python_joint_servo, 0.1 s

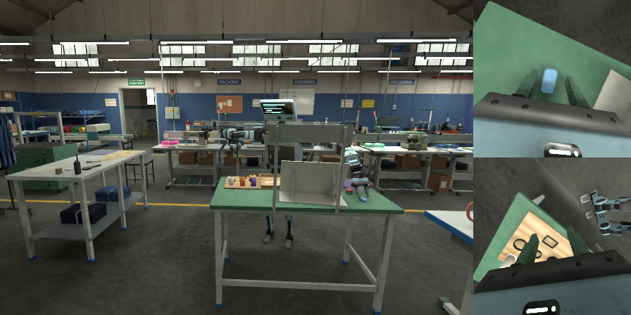R joints 121 72 -90 122 95 -94 -25, 407 -343 182, 0 1 -100, -97 26 0, 56. L joints 96 67 -89 55 75 -41 -149, 589 705 43, 48 32 -82, 54 -84 -1, 55. Torso joints 434. Base. Camera 2322 549 627, -89 -41 -21, -42 91 1
right.servo_j([2.103, 1.255, -1.571, 2.123, 1.666, -1.642, -0.436])
right.gripper.move(0.056)
left.servo_j([1.673, 1.164, -1.559, 0.957, 1.308, -0.720, -2.605])
left.gripper.move(0.055)
torso.move(0.434)
base.move(0.000, 0.000, 0.000)

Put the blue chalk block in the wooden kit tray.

left.servo_j([1.645, 1.147, -1.557, 0.930, 1.314, -0.691, -2.609])
